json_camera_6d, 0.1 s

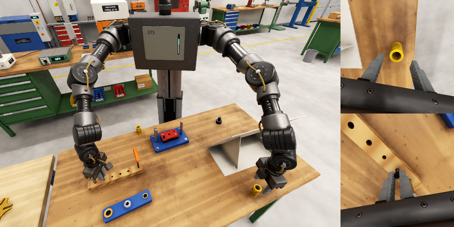R -331 302 755, 1 77 64, -15 64 -76, 11. L 393 304 675, 1 77 64, 11 64 -76, 55. Base. Camera 1624, -1 -76 -64
{"right": {"position": [-0.331, 0.302, 0.755], "rotation": [0.989, 0.086, -0.121, -0.148, 0.637, -0.756], "gripper": 0.011}, "left": {"position": [0.393, 0.304, 0.675], "rotation": [0.993, -0.080, 0.082, 0.114, 0.639, -0.761], "gripper": 0.055}, "base": [0.000, 0.000, 0.000]}

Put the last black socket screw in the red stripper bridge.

{"right": {"position": [-0.331, 0.298, 0.752], "rotation": [0.989, 0.087, -0.121, -0.149, 0.638, -0.756], "gripper": 0.000}, "left": {"position": [0.393, 0.304, 0.675], "rotation": [0.993, -0.080, 0.082, 0.114, 0.639, -0.761], "gripper": 0.055}, "base": [0.000, 0.000, 0.000]}
